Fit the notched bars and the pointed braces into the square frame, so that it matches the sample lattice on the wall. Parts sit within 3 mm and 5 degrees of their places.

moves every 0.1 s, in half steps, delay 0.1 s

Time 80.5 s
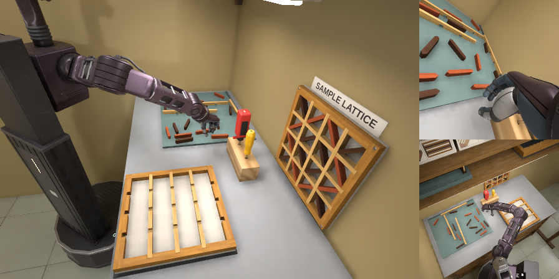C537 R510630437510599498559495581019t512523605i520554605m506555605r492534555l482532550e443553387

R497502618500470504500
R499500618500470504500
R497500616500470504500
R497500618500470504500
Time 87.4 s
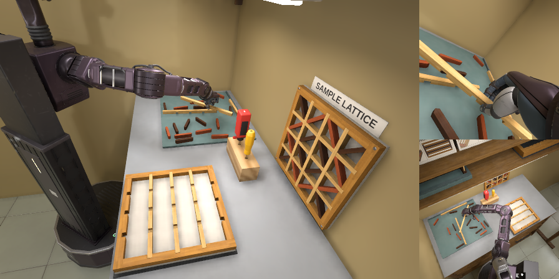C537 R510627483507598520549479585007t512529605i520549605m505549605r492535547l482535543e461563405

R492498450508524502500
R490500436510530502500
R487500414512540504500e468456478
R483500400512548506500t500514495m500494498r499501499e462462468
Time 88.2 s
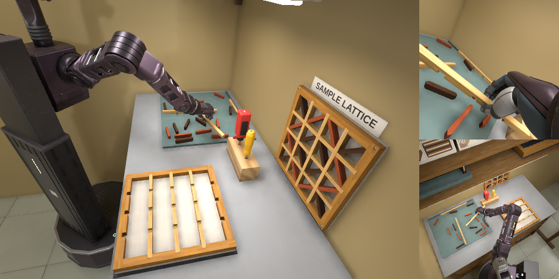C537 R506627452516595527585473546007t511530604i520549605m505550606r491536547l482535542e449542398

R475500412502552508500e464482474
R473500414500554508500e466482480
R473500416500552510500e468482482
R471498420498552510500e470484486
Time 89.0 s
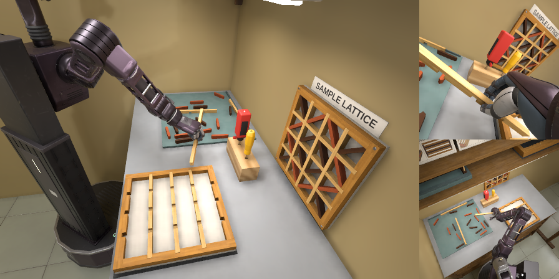C537 R497627419522596516596482481007t511529605i520549605m506550606r491536547l482535542e435534391

R470498430490552506500e504476522
R468498430490552506500e502486512
R468498430490552506500e498494504
R468500432490552506500e502498504
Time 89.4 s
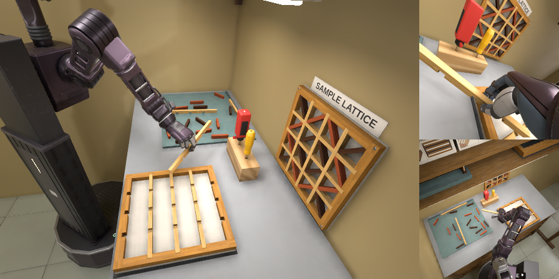C537 R490627402520598502582484445007t512529605i520549605m506550606r491536547l482535542e435530394

R466500432490552504500e508496512
R464500432490550504500
R464500432488550504500
R464502432488550502500
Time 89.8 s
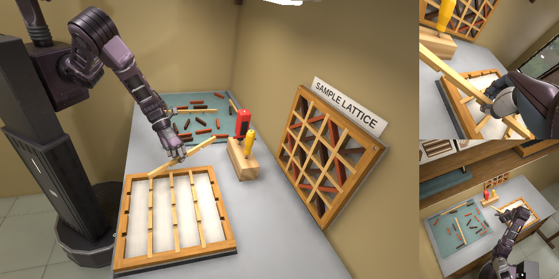C537 R483627387515598489559483421007t512529605i520549605m506550606r491536547l482535542e435529395

R462504434490550502500
R464506440492544502500
R470506450494536500500
R480510468496524500500
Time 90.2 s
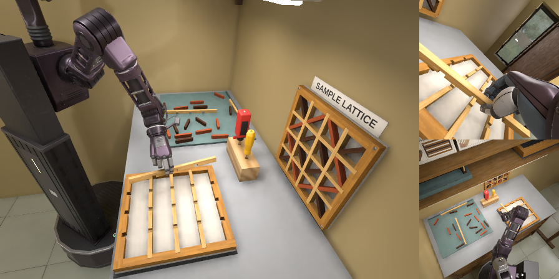C537 R475628373507598479530478407007t512529605i520549605m506550606r491536547l482535542e437530396

R490516486
R496514498
R500508504498500500500
hold
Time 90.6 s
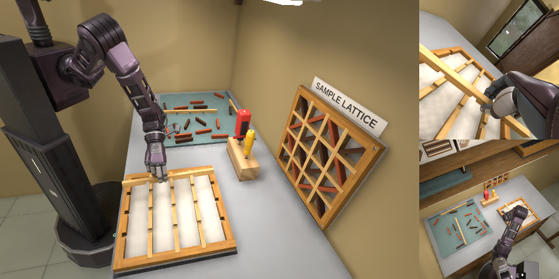C537 R472631369505597477520477405007t512529605i520549605m506550606r491536547l482535542e439532395

hold
R498498502
hold
hold
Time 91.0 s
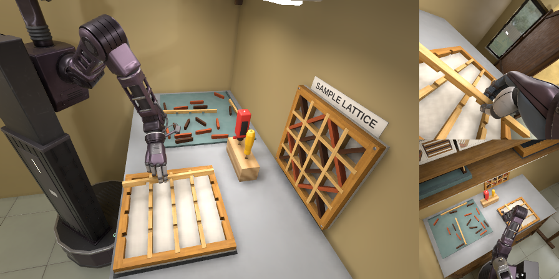C537 R472631369505597476520476405007t512529605i520549605m506550606r491536547l482535542e439533395

R500504504500502500500
R502508504
R502512504
R500512502498502500500
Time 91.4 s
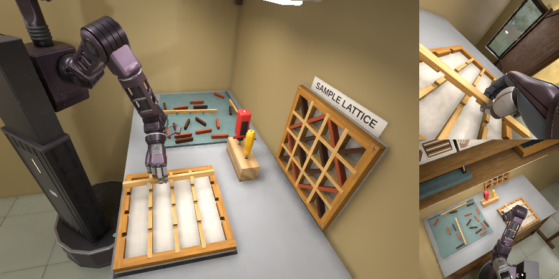C537 R473632369505597476519476405007t512529605i520549605m506550606r491536547l482535542e440534395

R500512502
R500510502498504498500
R500510504
R500510504498502500500
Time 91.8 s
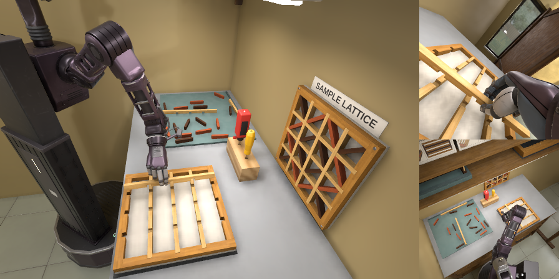C537 R473635369505597475517475405007t512529605i520549605m506550606r491536547l482535542e442536395

R500510504498502500500
R502512502
R500512502
R500512502
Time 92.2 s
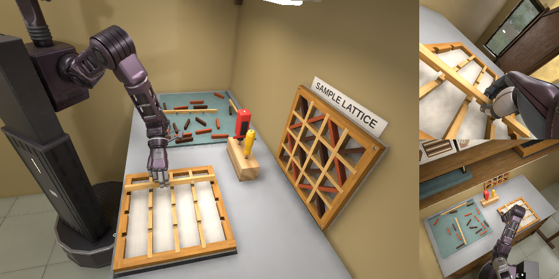C537 R473637369505597475516474405007t512529605i520549605m506550606r491536547l482535542e444539395

R498510504
R498510504
R498510502
R500512502t503514495m499493497
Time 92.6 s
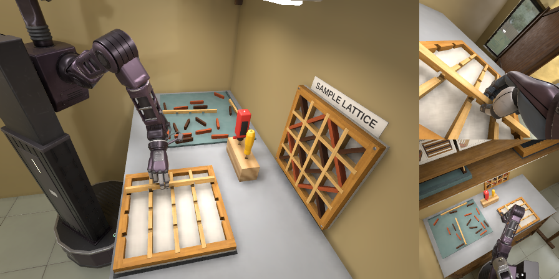C537 R473640369505597475516474405007t512529605i520549605m506550606r491536547l482535542e445541395

R500512502
R498508502
R496504502
R496500504
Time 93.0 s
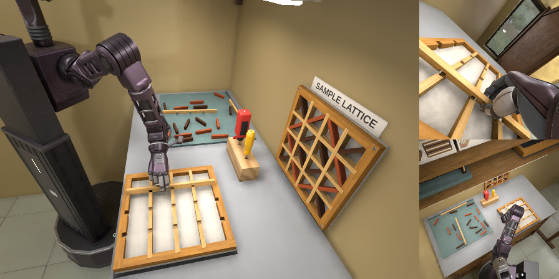C537 R473642369504597475516474405007t512529605i520549605m505549606r491536547l482535542e446543395

R498500506
R498500506504502500500
R498500504512502502500
R500500500518500504500
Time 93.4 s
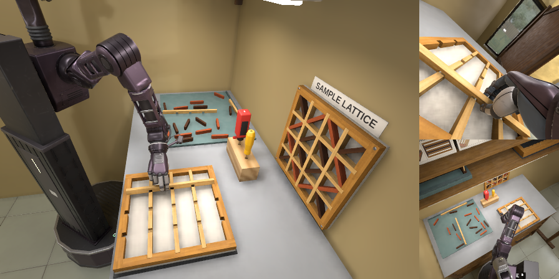C537 R473642369504597476516476404007t512530604i520549605m505550606r491536547l482535542e446543395

R500500498522500506500
R500502498522500506500
R500504498524500506500
R500506498520500504500
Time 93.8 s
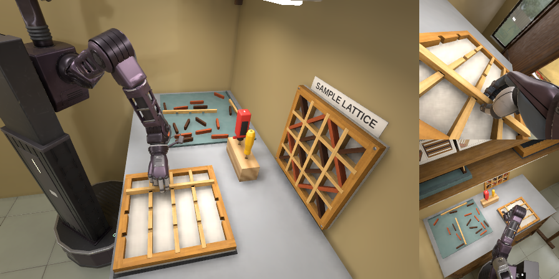C537 R473643369501600491516491402007t512530604i520549606m505550606r491536547l482535542e443540394

R500508500
R500510502
R500512502
R500510502
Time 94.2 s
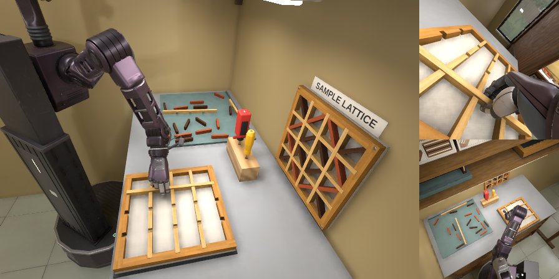C537 R473645369499600498516498401007t512530604i520549606m505550606r491536547l482535542e442540393

hold
hold
Rt501510496i499494498m500494497
Rt501504499i500498499m500497499
Rt500499500i500501500m500501500
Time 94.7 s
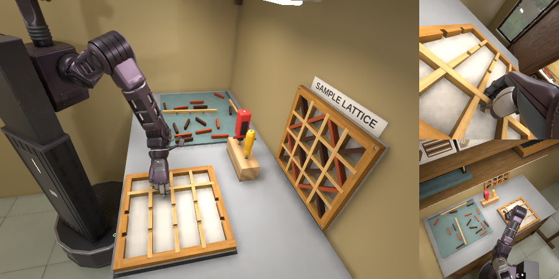C537 R473646369499600498516498401008t512529604i520549605m505550606r491536547l482535542e443541393

Rt500497500i500503500m500503500
Rt500496500i500505500m500505500
Rt501495500i500505500m500505500r500500501l500499501
Rt501497500i500503500m500503500r500498505l501498504
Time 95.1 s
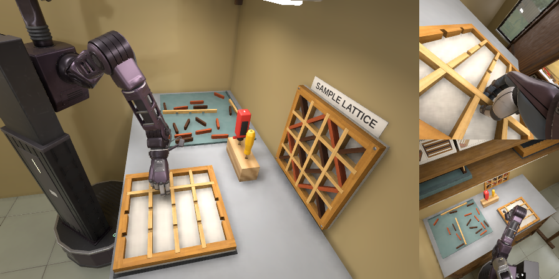C537 R473646369499600498516498401014t512526604i520552605m506553606r491536547l482535542e443541393

Rr500499504l500499503
Rr500499506l500499505
hold
Rr500499503l501499503
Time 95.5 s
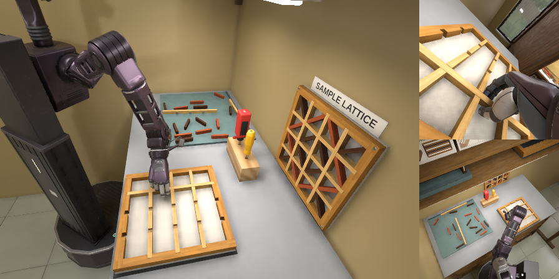C537 R473646369499600498516498401019t513524604i520555605m506556606r491535551l482534546e443541393

R498498502m500499500l501500501
R498496502r500500501l501500501
R498488502
R498478502
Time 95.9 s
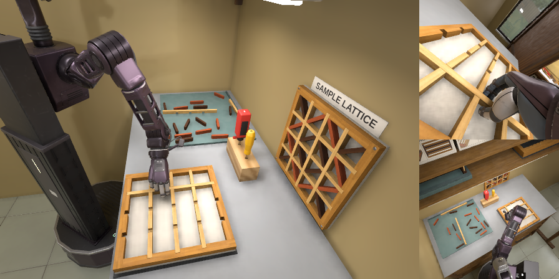C537 R473646369499600498516498401019t513523604i520555605m506555606r491534555l482533550e443541393

R500462502
R500450504
R498442504
R498444502
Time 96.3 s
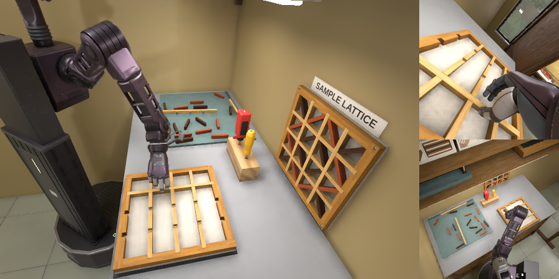C537 R473638369499600498516498401019t513523604i520555605m506555606r491534555l482533550e440536394

R500456502
R500472502
R500486502
hold
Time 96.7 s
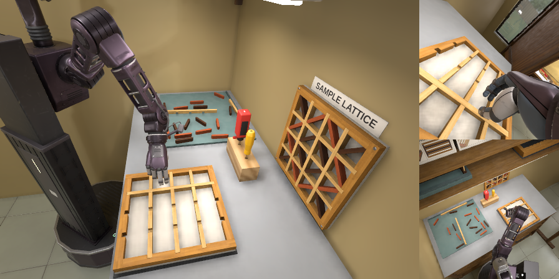C537 R473630369499600498516498401019t513523604i520555605m506555606r491534555l482533550e435529396

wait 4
R498500506
hold
R500500506
hold
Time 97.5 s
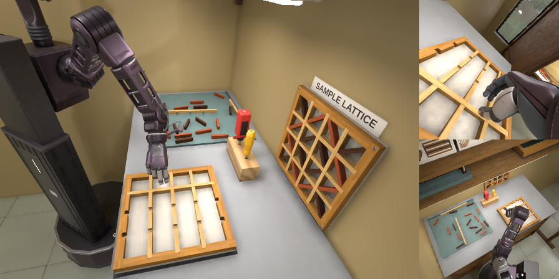C537 R473630369499600498516498401019t513523604i520555605m506555606r491534555l482533550e435529396

hold
hold
B500500504
B500500516
B500500534
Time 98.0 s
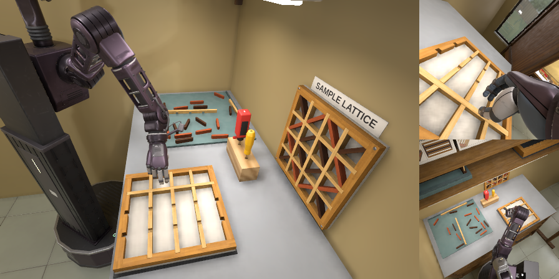C537 R474630369499600498516498401019t513523604i520555605m506555606r491534555l482533550e435529396

B500500550
B500500562
B499501567
R498498502 B499501565
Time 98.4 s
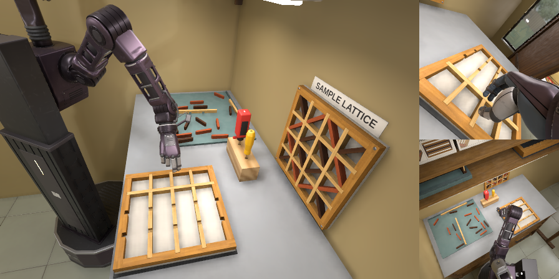C537 R482630386500600498529498404019t513523604i520555605m506555606r491534555l482533550e441529407

B500500556
B500500541
B500500523
hold
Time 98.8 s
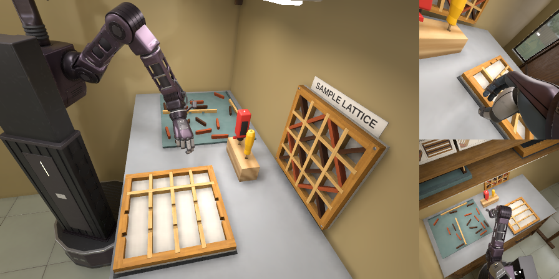C537 R490630408500600497544498410019t513523604i520555605m506555606r491534555l482533550e446529422

hold
hold
hold
hold
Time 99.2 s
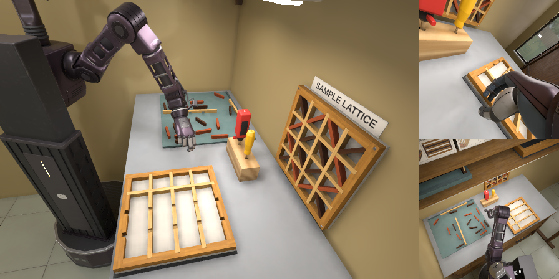C537 R490630409500600498545498411019t513523604i520555605m506555606r491534555l482533550e446529424

R501488509500498500500
R506478514498494499500
R517472532498488499500
R528474551499480498500
R543478572497472497500
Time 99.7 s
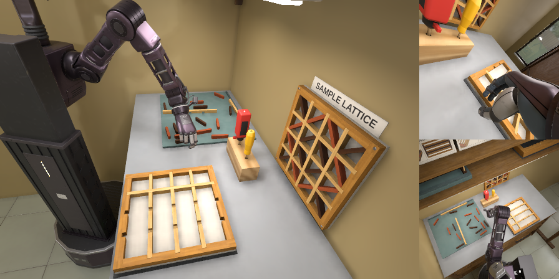C537 R492627412500600497548497413019t513523604i520555605m506555606r491534555l482533550e445527425

R552482583497466497500
R557486593497462497500
R559490595497462497500
R559494595497462495500
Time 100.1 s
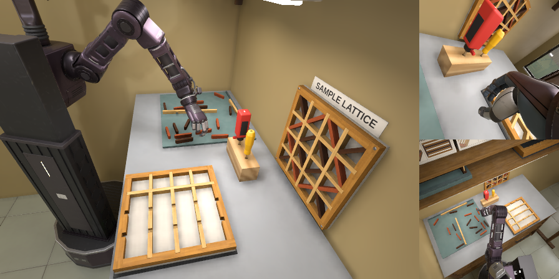C537 R502623427503600495566495425019t513523604i520555605m506555606r491534555l482533550e448527429

R557496595497462495500
R557498595499462496500
R557500593499462496500
R557500593500462494500
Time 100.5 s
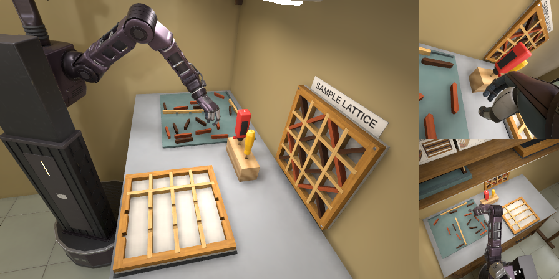C537 R514623446506600494583491445019t513523604i520555605m506555606r491534555l482533550e453531434

R557500593498462493500
R557500593500462494500
R559500595500460494500
R559502593500460494500
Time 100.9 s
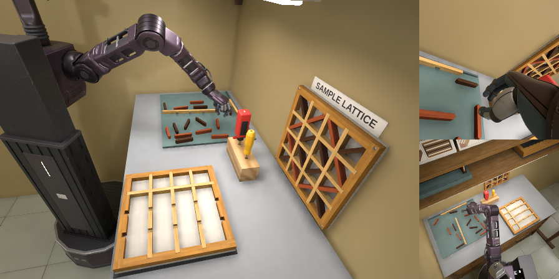C537 R526623464511599495594488468019t513523604i520555605m506555606r491534555l482533550e459538439

R557504593500462494500
R557508593502462494500e530564532
R557512593502462494500
R557518588502462494500
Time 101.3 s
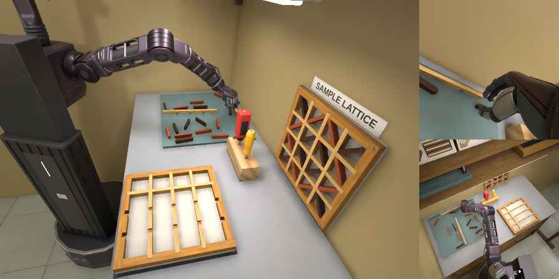C537 R538624482515599498599485493019t513523604i520555605m506555606r491534555l482533550e465549444

R552526583502464492500
R541534563502472494500
R529540542502482494500
R514536523501490496500
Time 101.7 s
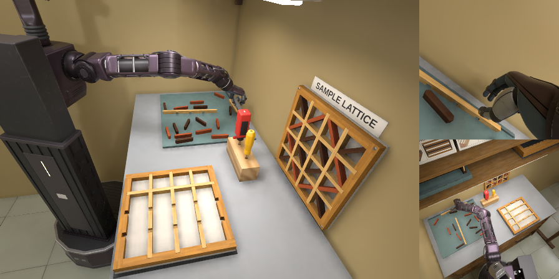C537 R548629499517598503597483516019t513523604i520555605m506555606r491534555l482533550e470569449

R505528512
hold
R498504501
hold
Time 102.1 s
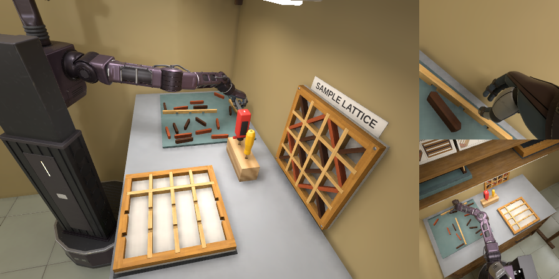C537 R551634502518598504596481521019t513523604i520555605m506555606r491534555l482533550e470581451

hold
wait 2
R494498498
hold
R497498497
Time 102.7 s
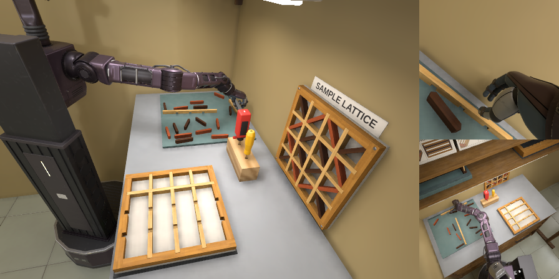C537 R551634502519598504596481520019t513523604i520555605m506555606r491534555l482533550e470581451

hold
hold
hold
R496510501
R496522501
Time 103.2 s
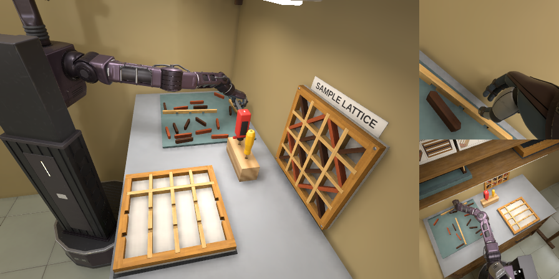C537 R551634501519598504596481520019t513523604i520555605m506555606r491534555l482533550e470580451

R496532501
R496534501
R496532501
R496528499
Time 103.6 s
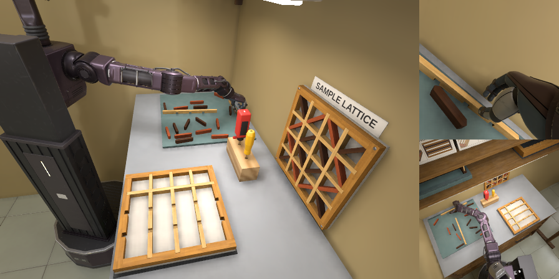C537 R550639501519598504596481520019t513523604i520555605m506555606r491534555l482533550e469584452

R498520499
R498512499
hold
hold
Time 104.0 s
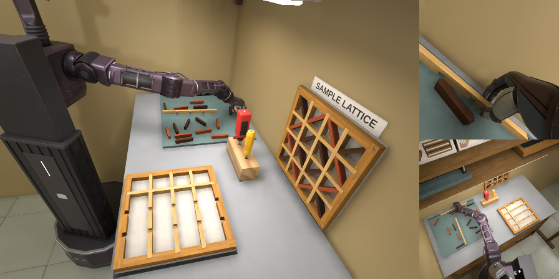C537 R551644502519598504596481520019t513523604i520555605m506555606r491534555l482533550e469588453

hold
Rt500505500i500495500m500494500
hold
Rt500505500i500494500m500494500
Rt500504500i500494500m500493499
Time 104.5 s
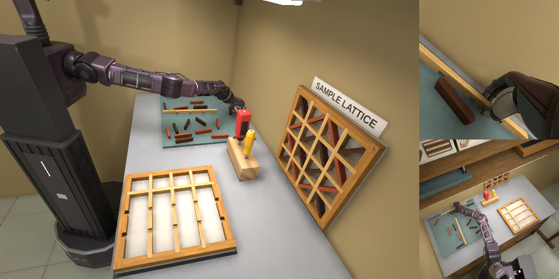C537 R551645502519598504596481520012t513527604i520552606m506551606r491534555l482533550e469588453

R496500501t500499500m500498499
Rt500505498i499498499m499497498
Rt501510497i499498498m499497498r500500497l500500498
hold
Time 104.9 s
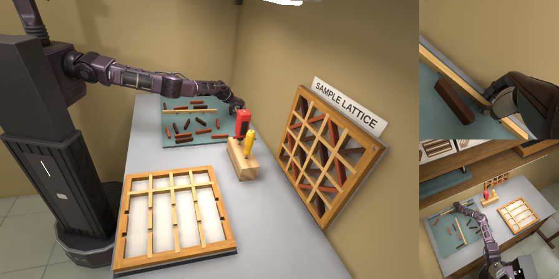C537 R550645502519598504596481520009t513526605i520548606m506549605r491534555l482533550e469588453

Ri499496499m500496499
Rr500500498l501500498
Rm500495498r500500498
Rt501508498r500500498l500500498
R496498499
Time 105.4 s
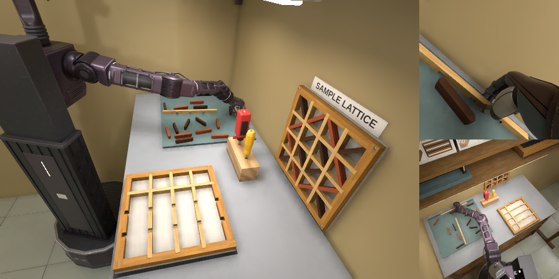C537 R550645502519598504596481520008t513528604i520549606m505549606r491534552l482533547e469589453

R494498498500498500500r500501498l500501498
R492498498
R492498500
R490498499
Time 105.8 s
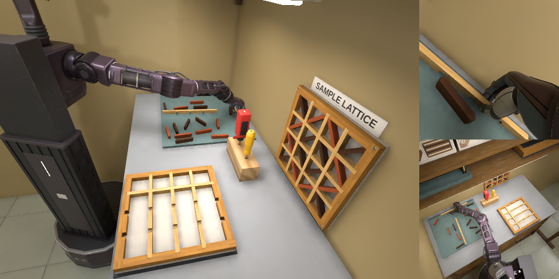C537 R550645501519598504596481521008t513528605i520549606m506549606r492535549l482534544e469588452

R490500499
R492500498
hold
R494500498
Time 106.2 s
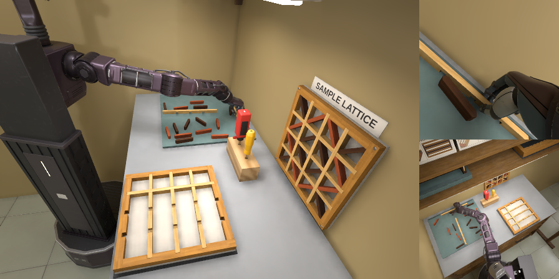C537 R549645501519598504596481521008t513528605i520549606m506549606r492535549l482534544e469586452

hold
hold
hold
Rt500506498i499497499m500497499r500501499
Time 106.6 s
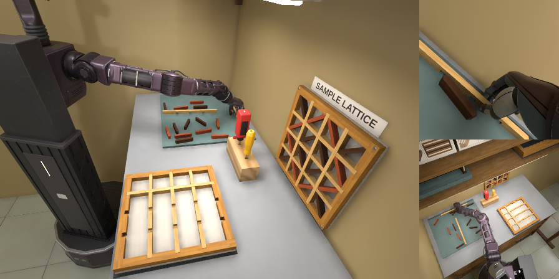C537 R549645501519598504596481521008t513528605i520549606m506549606r492535549l482534544e469585451

Rt500502500i500499500m500499500r500500499
Rt500499500i500501500m500501500r500499500
Rt500497500i500503500m500503500r500500501
Rt500495500i500505500m500505500
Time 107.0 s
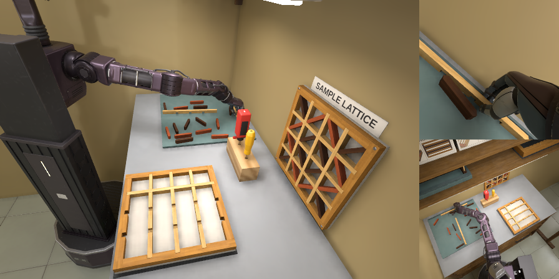C537 R549645501519598504596481521010t513528605i520550606m506550606r492535549l482534544e469585451

Rt500495500i500505500m500506500r500500502l500500502
Rt500498500m500503500r500500503l500500503
Ri500502499r500500503l500499502
Rr500500503l500500501
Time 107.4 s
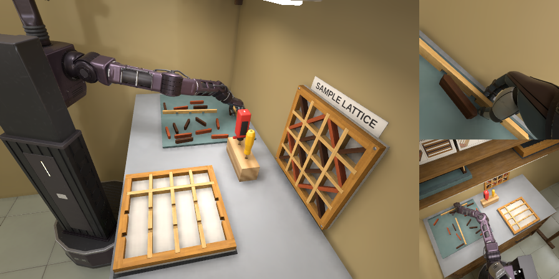C537 R549645501518598504596481521019t513523605i520554606m506555606r492535550l482534545e469586451

Rl500500501
Ri500499500l500500502
Rr500500501
R498496499499502502500
R500496500497504510500r500499501l500500501
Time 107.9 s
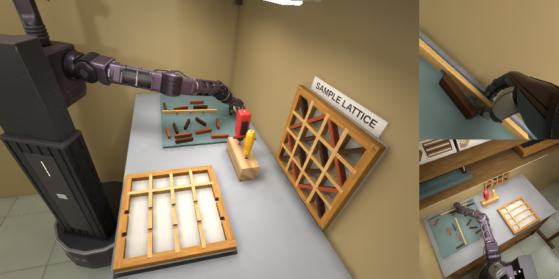C537 R549645501518598504596481521019t513523605i520555605m506555606r492535554l482533549e469586451

R500498500496504520500
R500502500494504525500
R499504502496504526500l501500501
R497508503497502518500
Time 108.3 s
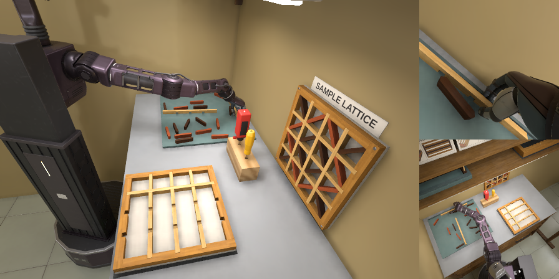C537 R549645501508600501598492519019t513523605i520555605m506555606r492534555l482533549e469590456

R495512503m499500500
Ri500500501
R494514500m499500499
hold
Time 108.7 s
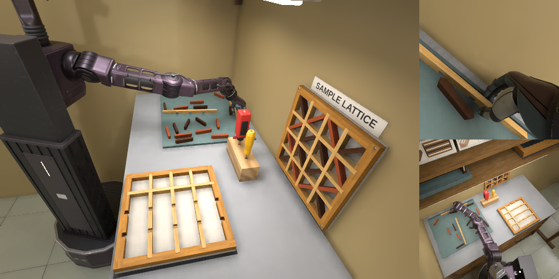C537 R549644501501600501598499518019t513523605i519555605m505555606r492534555l482533550e468592463

Ri501500500
Rm501500500
R496510499499502496500
R496502499501502484500
